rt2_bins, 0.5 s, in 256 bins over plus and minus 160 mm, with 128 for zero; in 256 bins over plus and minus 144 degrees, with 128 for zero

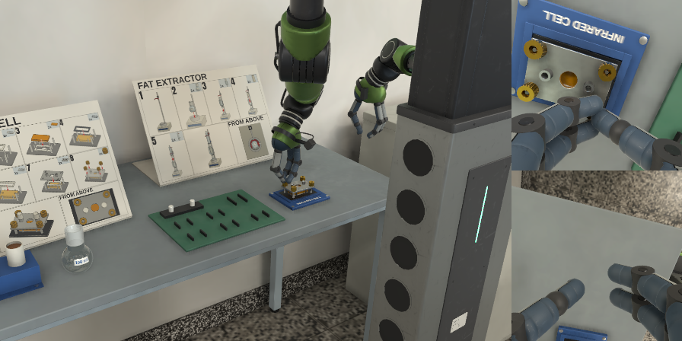R 388 -290 142, 0 0 -100, -95 -32 0, 20, tips 0 -19 146, 12 18 146, -12 18 146. L 400 -11 57, 0 -1 -100, -20 98 -1, 0, tips 0 4 143, 12 -4 145, -12 -4 145. Base. Camera -678 854 681, 75 -53 -40, -57 -82 2

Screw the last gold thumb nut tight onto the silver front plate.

0 128 128 128 128 128 128 214 128 128 128 128 128 128 128 128 128 130 127 128 128 128 74 255 128 128 128 128 128 128 128 128 128 128 128 128
